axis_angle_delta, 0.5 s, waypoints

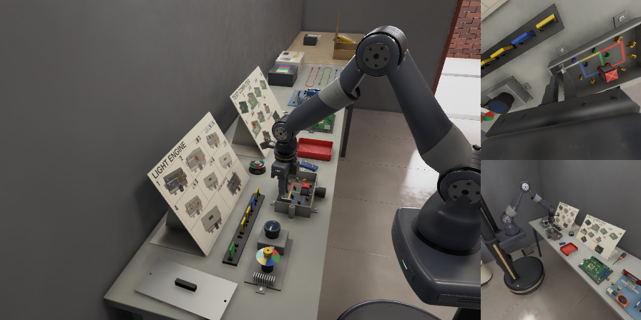R 484 -199 85, 0 0 -100, -36 -93 0, 13. Base. Camera 508 721 771, 11 -84 -53, -99 -11 -2

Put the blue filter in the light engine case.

position: 5.0 0.6 1.0; rotation: 0.00 0.00 -1.00 41.3; gripper: 1.6
base: 0.0 0.0 0.0
